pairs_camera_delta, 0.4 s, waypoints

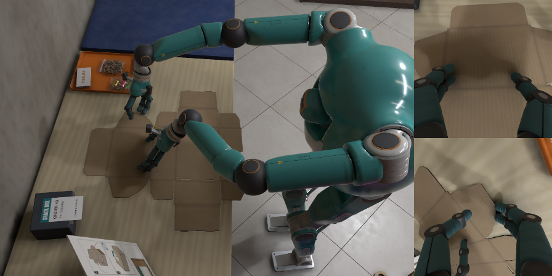R -254 -92 1467, -22 76 61, 52 -44 73, 40, tips 0 -29 145, 12 28 147, -12 29 147. L -205 51 1371, -66 44 61, 6 -77 63, 102, tips 0 60 145, 12 -58 147, -12 -59 147. Base. Camera 1171, 4 -58 -81

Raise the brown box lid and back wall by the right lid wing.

R: position x=-4 y=+5 z=-2 rotation rx=+0.0 ry=+0.0 rz=+0.1 grip=+1 thumb thumb_x=+0 thumb_y=+0 thumb_z=+1 index index_x=+0 index_y=+0 index_z=-1 middle middle_x=+0 middle_y=+1 middle_z=+1 | L: position x=+2 y=+11 z=+9 rotation rx=+0.1 ry=+0.7 rz=-1.0 grip=+5 thumb thumb_x=+0 thumb_y=+2 thumb_z=+0 index index_x=+0 index_y=+0 index_z=+0 middle middle_x=+0 middle_y=-6 middle_z=-1 | base forward=+0 left=+0 turn_left=+0.0
